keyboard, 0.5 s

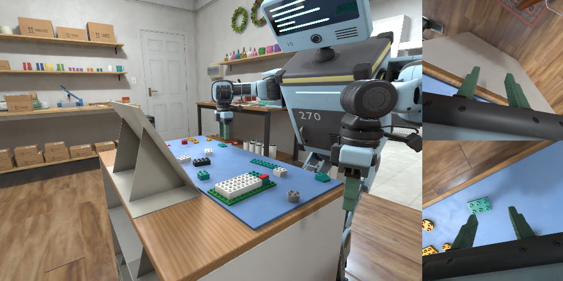R 58 234 1025, 1 100 0, 37 -1 -93, 56. L 288 236 404, -1 100 0, -63 -1 -78, 45. Base. Camera 304, -1 24 97, 100 2 0

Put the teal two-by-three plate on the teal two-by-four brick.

R> a5 f12 w24 q3
